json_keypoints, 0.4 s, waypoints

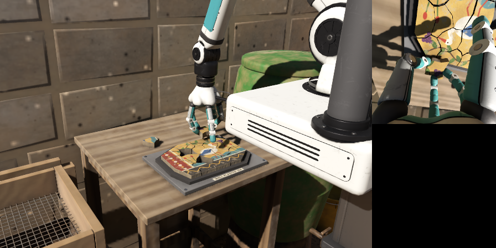R 518 -15 66, 0 0 -100, 65 76 0, 37, tips 0 -25 147, 102 -33 138, 17 22 147, -15 22 146, -102 -33 138. Base. Camera -282 618 488, 76 -53 -37, -57 -82 1
{"arm": {"points": [518.3, -14.7, 186.2, 499.7, -36.3, 66.2, 536.6, 7.0, 66.2], "thumb": [0.0, -25.0, 146.8], "index": [102.1, -33.1, 137.8], "middle": [16.8, 22.3, 147.2], "ring": [-15.4, 21.5, 146.4], "little": [-101.7, -33.1, 138.1]}, "base": [0.0, 0.0, 0.000]}

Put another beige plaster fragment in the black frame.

{"arm": {"points": [487.1, 46.6, 186.0, 487.1, 26.1, 65.9, 486.6, 68.0, 66.1], "thumb": [0.0, -21.2, 145.1], "index": [102.1, -32.9, 137.5], "middle": [13.2, 18.5, 145.3], "ring": [-12.8, 21.1, 145.6], "little": [-102.2, -33.3, 137.6]}, "base": [0.6, -0.1, 0.000]}
